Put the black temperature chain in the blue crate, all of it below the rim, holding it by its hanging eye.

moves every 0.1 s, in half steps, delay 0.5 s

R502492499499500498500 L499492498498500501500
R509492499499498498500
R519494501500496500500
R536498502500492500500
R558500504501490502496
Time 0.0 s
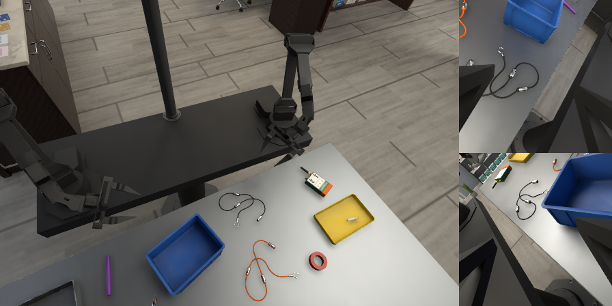C556 R443685316590541512498532405066 L546684363439554442425484564066

R584504505499490503500
R609508508498494504495
R630512508493502504500
R643516507489514504495
R643518507485524506500
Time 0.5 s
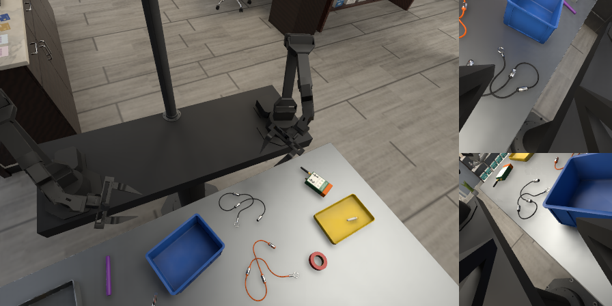C556 R444686316590541514500533405066 L546684363439554442425484564066

R637520506482534508495
R624520507483538510500
R608522507484540512500
R596518507485542513496
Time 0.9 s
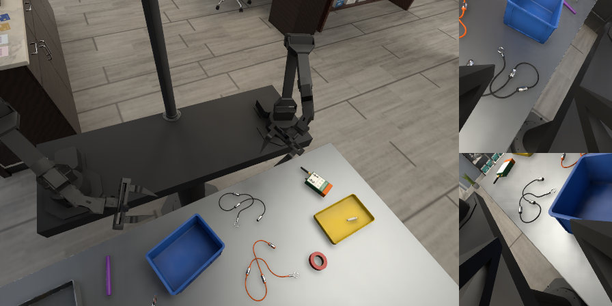C556 R458688317588544517502532405057 L546683363439554442425484564066

R586516505487544514500
R581508504487544514497
R573514506491544517500
R570512506494544517497
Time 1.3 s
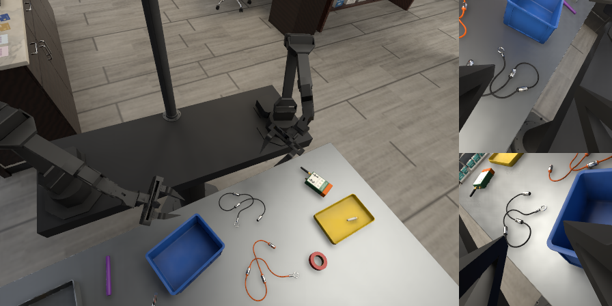C556 R478692318587549499486523404047 L546683363439554442425484564066

R567514508496544516500
R565516509498546517500
R562518508500546516500
R559520510503546517496
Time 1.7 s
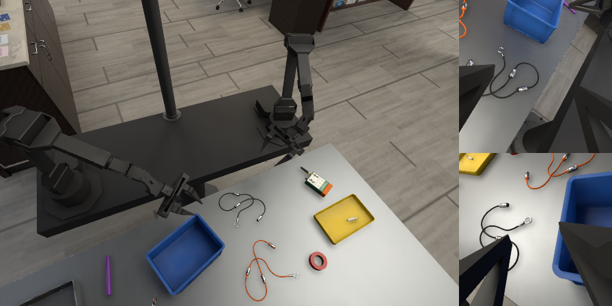C556 R492697318579556476462514408040 L546683363439554442425484564066

R556522509506546515500
R554526510511544515500
R554530510513544515500
R556538509516542512500
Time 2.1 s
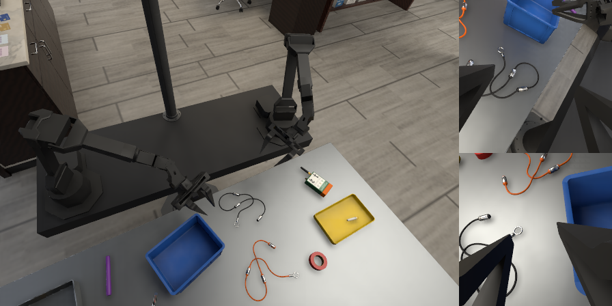C556 R501701318564563457440506420037 L546683363439554442425484564066

R561550509518538508500
R559562510518528503500
R549570509514514501500
R534564503507502500500
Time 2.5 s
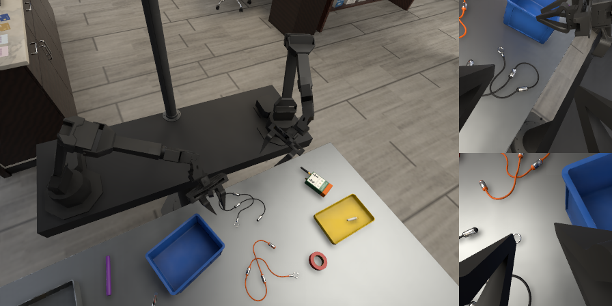C556 R510706319545570444422501438033 L546683363439554442425484564066

R522548499
R516524495
R511504496
hold
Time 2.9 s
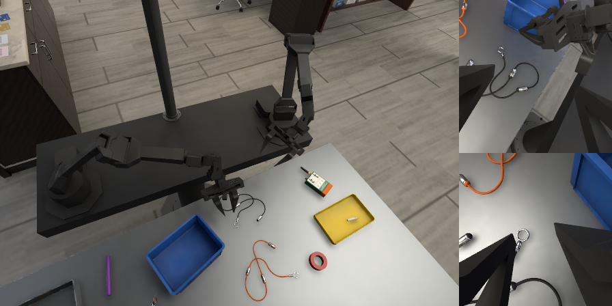C556 R519715321528577443411500455033 L546683363439554442425484564066

hold
hold
R514486496
R523492496499498494500
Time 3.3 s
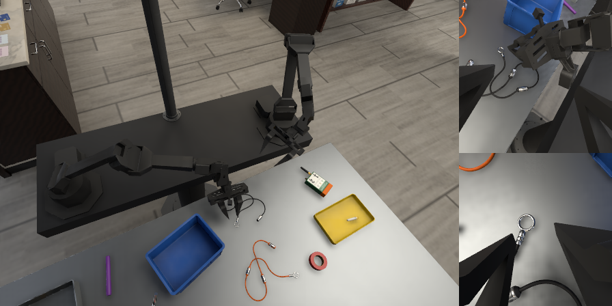C556 R522726322525580445410499456033 L546683363439554442425484564066

R532502495496496493500
R535512493492492493500
R530514492491494492500
R524516493492494493500
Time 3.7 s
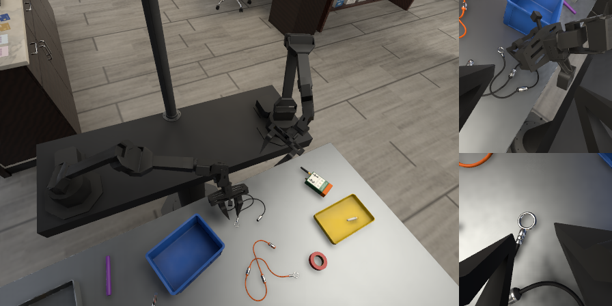C556 R522727322526580446410499456033 L546683363439554442425484564066

R519510496
R513504499499498494467
R512496500499498494500
hold
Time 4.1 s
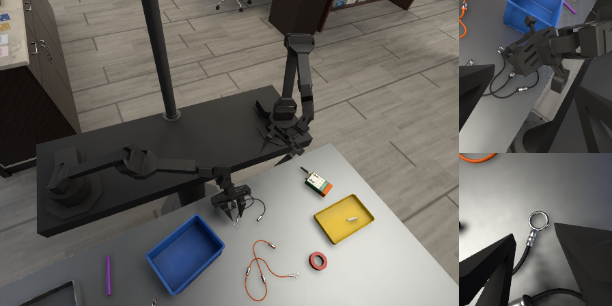C556 R526730321528578445411499454033 L546683363439554442425484564066

hold
hold
hold
R504486500
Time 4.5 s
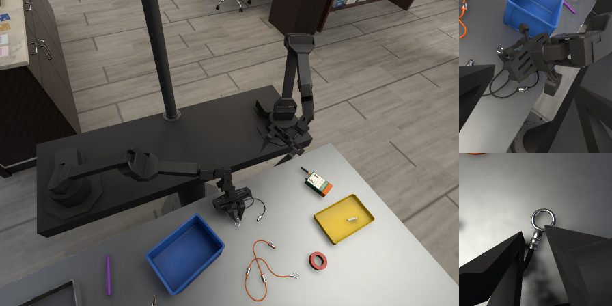C556 R528734321531577444412500452007 L546683363439554442425484564066

R504474500500500496500
R502452499500500493500
R500424500499500491500
R498386501502500487500
R500346504502500483500
R499304505501496478500
R492282507502492476500
R484278512503488477500
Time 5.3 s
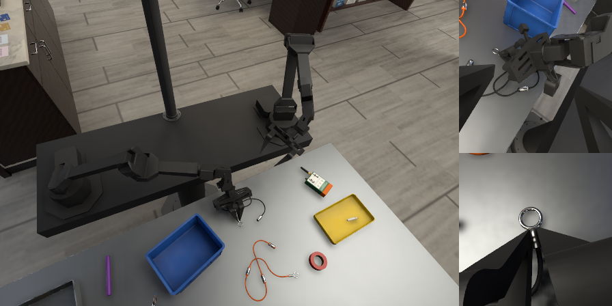C556 R528734321531576443413500452005 L546683363439554442425484564066

R480278517503482477500
R477280516503478477500
R474284515502476476500
R470286515502474476500
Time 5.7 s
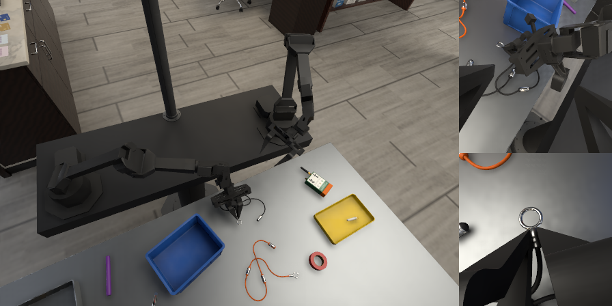C556 R526725321532576444413501451005 L546683363439554442425484564066

R463288517501472474500
R456284516500470472500
R452280516498470469500
R450280513497470467500
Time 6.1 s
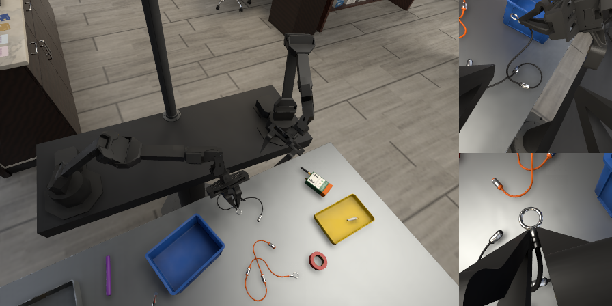C556 R523702323540575448417506445005 L546683363439554442425484564066

R449282511496470465500
R447288512495470464500
R445292513492470463500
R444294514490472459500
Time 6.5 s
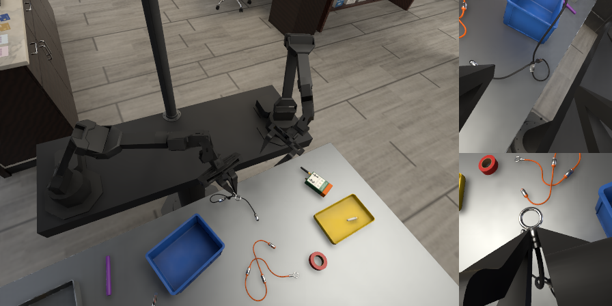C556 R520679326552573456427512433005 L546683363439554442425484564066

R443296513489474458500
R444296512488476456500
R443294510487478454500
R442288508488482451500
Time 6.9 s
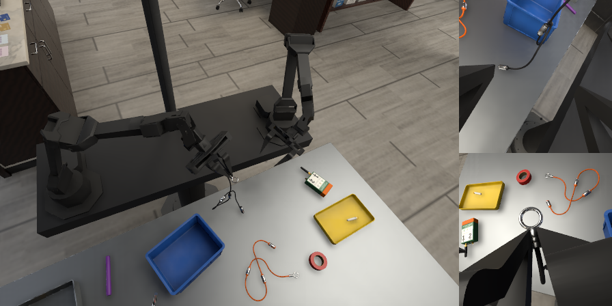C556 R514654329567565465441518421005 L546683363439554442425484564066

R441284506489484449500
R442280504488486444500
R444280503487488443500
R445290502486490441500
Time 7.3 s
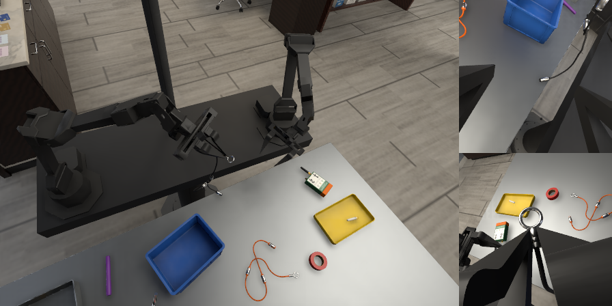C556 R509632331581553473457521412005 L546683363439554442425484564066

R451310503488492440500
R459338505489492442500
R465358504489494442500
R467368503489494442500
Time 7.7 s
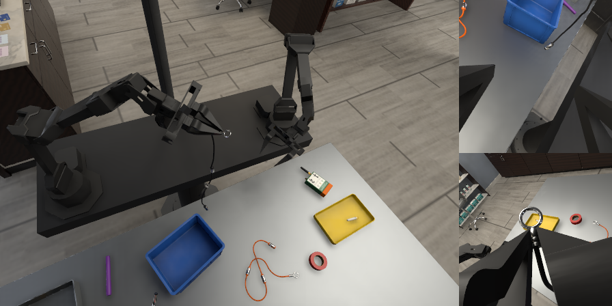C556 R505605333593532480472523407005 L546683363439554442425484564066

R466372501488496440500
R465384499488496444500
R467400498491498449500
R470422496492498458500
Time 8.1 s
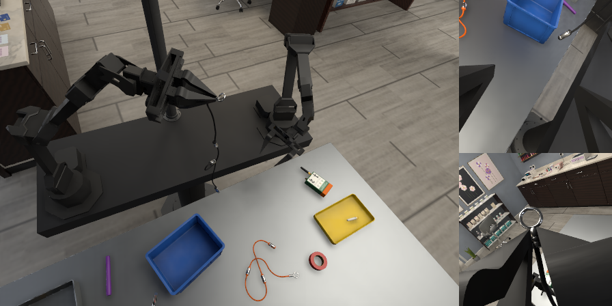C556 R501583334598507483482524405005 L546683363439554442425484564066

R475440496494498466500
R479452496495498471500
R482458497495500475500
R485468497496500481500
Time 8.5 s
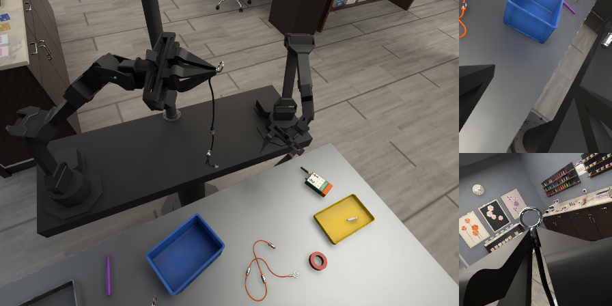C556 R500567334597479487492522403005 L546683363439554442425484564066

R489478497497500488500
hold
R494490497
hold
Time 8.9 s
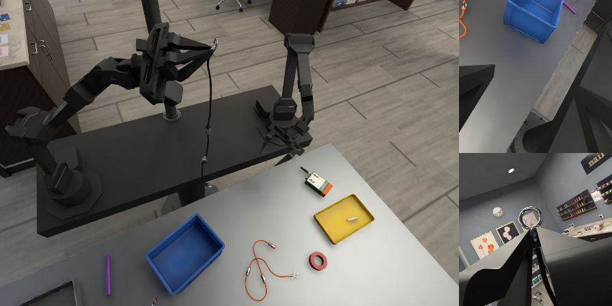C556 R498559334592461490497520402005 L546683363439554442425484564066

hold
hold
hold
hold
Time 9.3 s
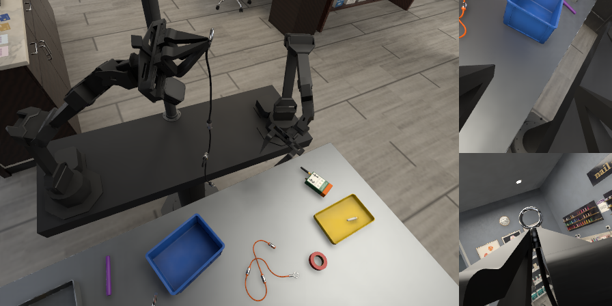C556 R497556334589455491499518402005 L546683363439554442425484564066

hold
hold
hold
hold
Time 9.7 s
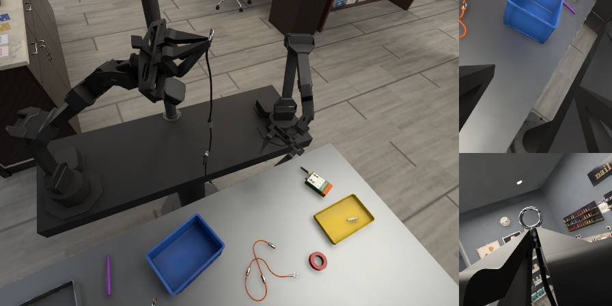C556 R497556334589455491499518402005 L546683363439554442425484564066

hold
hold
hold
hold
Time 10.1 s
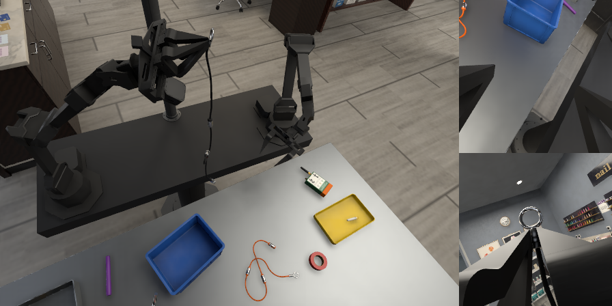C556 R497556334589455491499518402005 L546683363439554442425484564066

hold
hold
hold
hold
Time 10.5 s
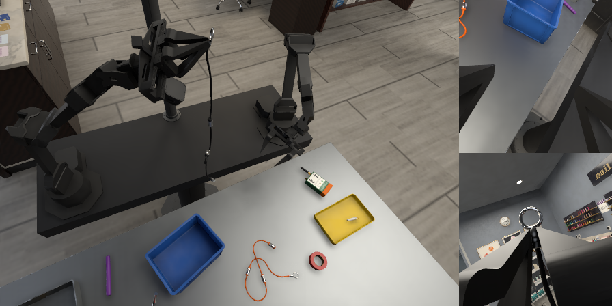C556 R497556334589455491499518402005 L546683363439554442425484564066

hold
hold
hold
hold
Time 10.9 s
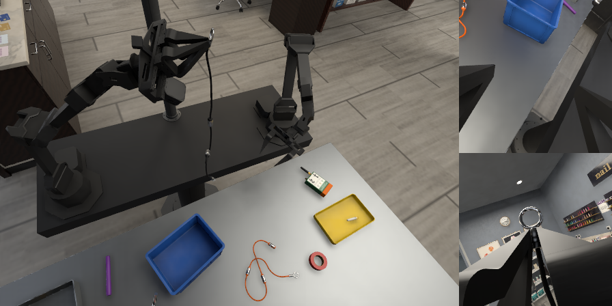C556 R497556334589455491499518402005 L546683363439554442425484564066

hold
hold
hold
hold
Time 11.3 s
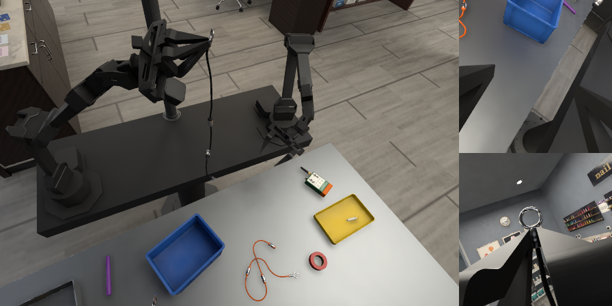C556 R497556334589455491499518402005 L546683363439554442425484564066

hold
hold
hold
hold
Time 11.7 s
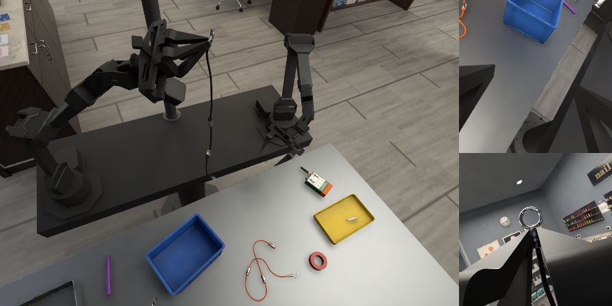C556 R497556334589455491499518402005 L546683363439554442425484564066

R491496492499502498500
R487500482500504500500
R482508462500510504500
R469506442500512504500
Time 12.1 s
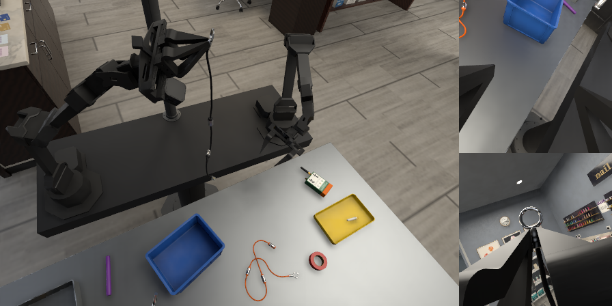C556 R497556334589455491499518402005 L546683363439554442425484564066

R451500427500516504500
R435492420499518503500
R429488421501518502500
R430488423501518502500
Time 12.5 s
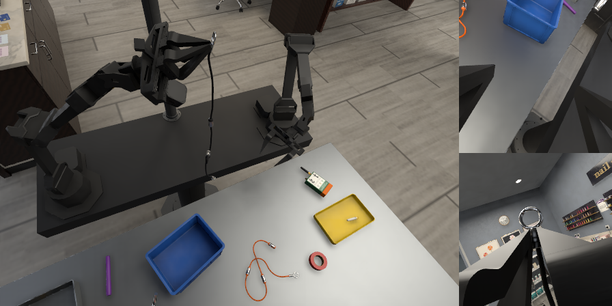C556 R499558333589456490498518402005 L546683363439554442425484564066

R433492424501518502500
R434496423501520502500
R437496423501520502500
R440494424500520500500
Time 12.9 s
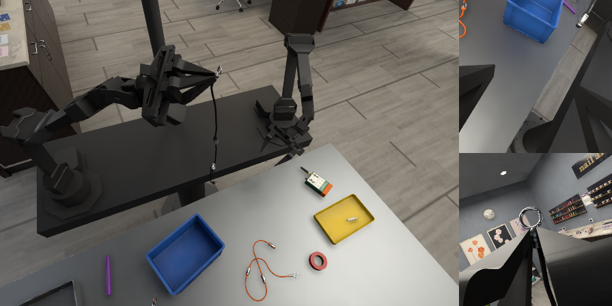C556 R500566323592464483490519402005 L546683363439554442425484564066

R438494425498520501500
R439494427500518500500
R440492428500518500500
R441490435500516500500
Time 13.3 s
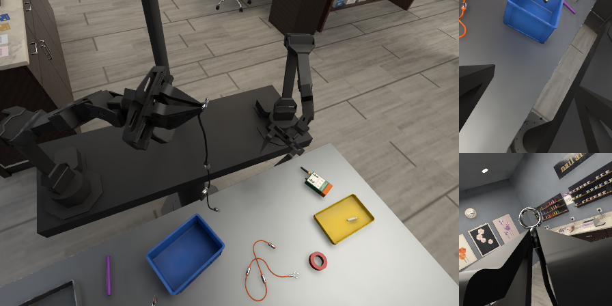C556 R496571311592469474479519404005 L546683363439554442425484564066

R447486448499514498500
R452480465498510497500
R456472484
hold
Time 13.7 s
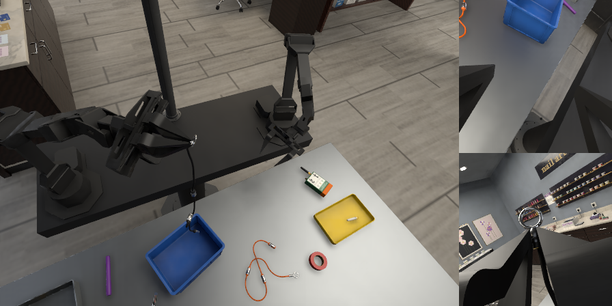C556 R492577298590475464469519407005 L546683363439554442425484564066

hold
R465456511495502491500
hold
R466456513
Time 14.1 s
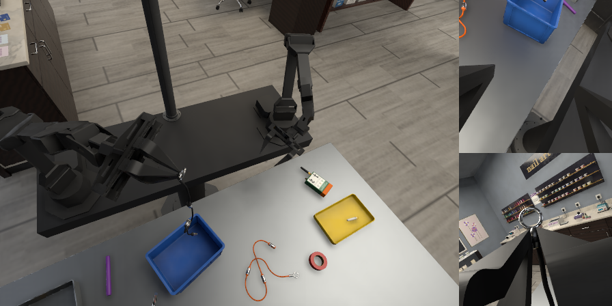C556 R489581287588479457461519410005 L546683363439554442425484564066

hold
hold
hold
hold
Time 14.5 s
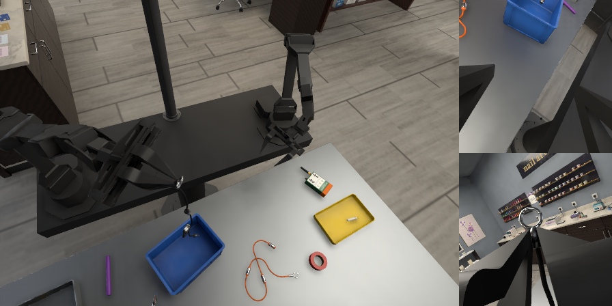C556 R489582285588479456460519410005 L546683363439554442425484564066

hold
hold
hold
hold
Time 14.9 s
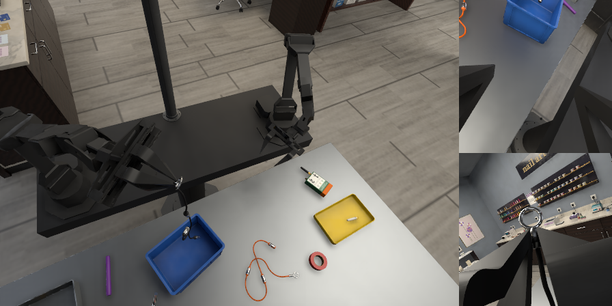C556 R489582285587479456459518411005 L546683363439554442425484564066

hold
hold
hold
hold
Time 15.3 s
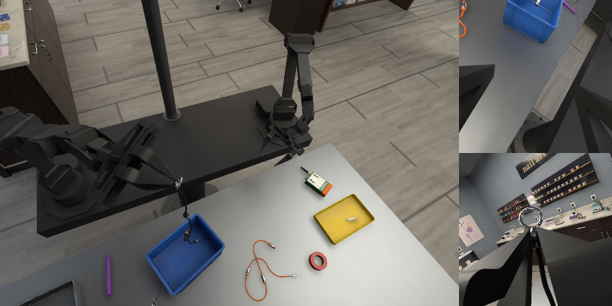C556 R489582285587479456459518411005 L546683363439554442425484564066

hold
hold
hold
hold
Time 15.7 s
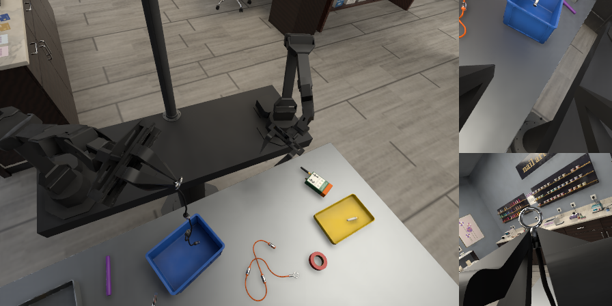C556 R489582285587479456459518411005 L546683363439554442425484564066

hold
hold
hold
hold
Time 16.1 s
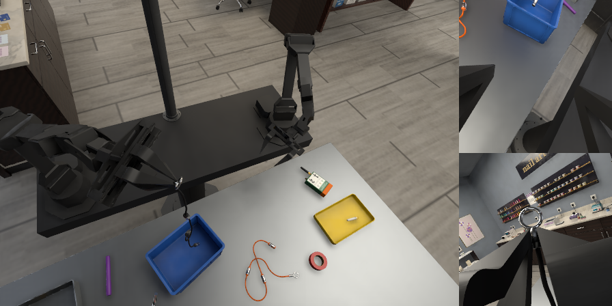C556 R489582285587479456459518411005 L546683363439554442425484564066

hold
hold
hold
hold
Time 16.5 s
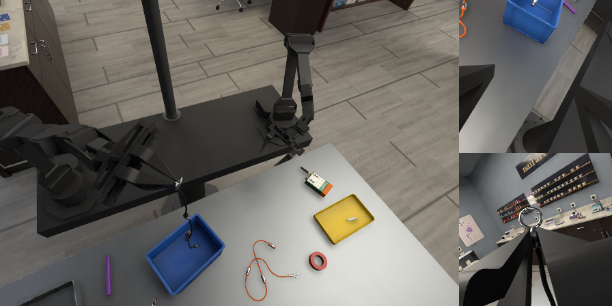C556 R488582285587479456459518411005 L546683363439554442425484564066

hold
hold
hold
hold
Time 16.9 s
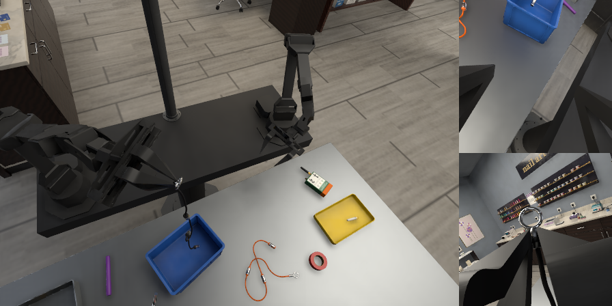C556 R488582285587479456459518411005 L546683363439554442425484564066

hold
hold
hold
hold
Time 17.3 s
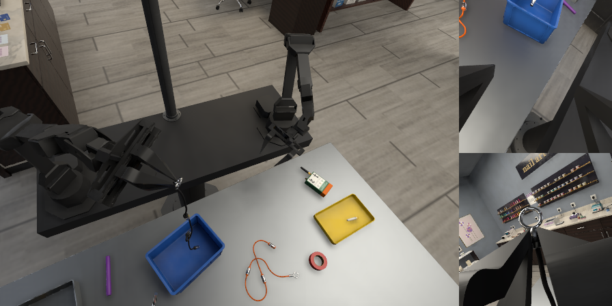C556 R488582285587479456459518411005 L546683363439554442425484564066

hold
hold
hold
R469464514499500494500
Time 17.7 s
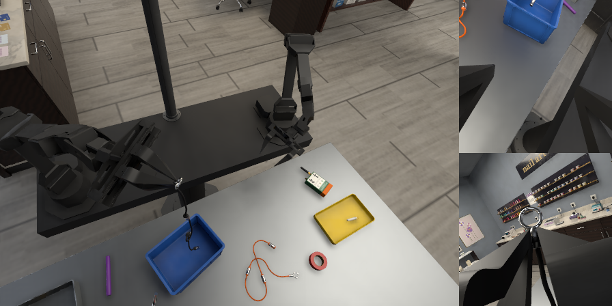C556 R488582285587479456459518411005 L546683363439554442425484564066

R470476513500500496500
R473494513503500501500
R475514512503500505500
R476538514504500511500
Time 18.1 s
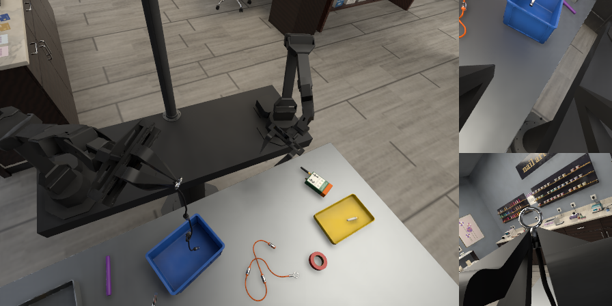C556 R488582285587479456459518411005 L546683363439554442425484564066

R476560514507500517500
R477578511510502522500
R475588505512504525500
R476598495512506525500
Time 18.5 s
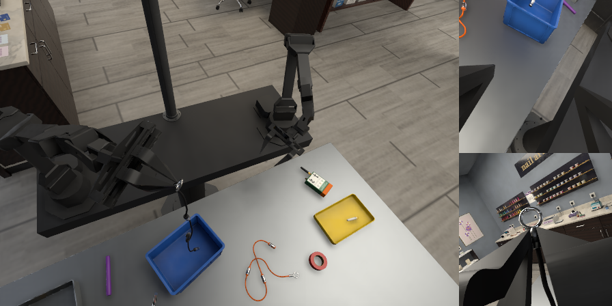C556 R489584285588481456459519411005 L546683363439554442425484564066

R476606486513506527500
R474608478512506525500
R471608470513508527500
R473606469513508527500
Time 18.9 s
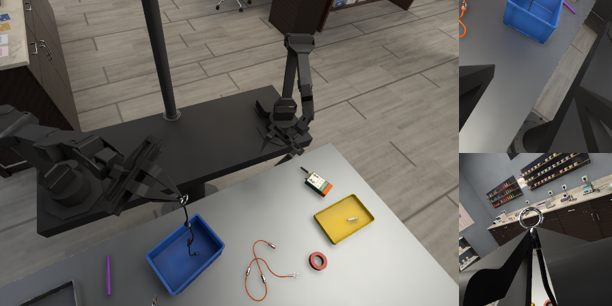C556 R489598284589494454456519412005 L546683363439554442425484564066

R475610468513508527500
R480620470514508529500
R483636471515506530500
R483644480517506534500
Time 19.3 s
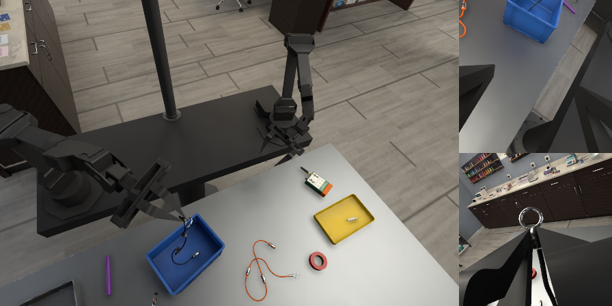C556 R489623281586516452450517415005 L546683363439554442425484564066

R481646488517506534500
R483644494519506533500
R485642497519504533500
R491638505517502534500
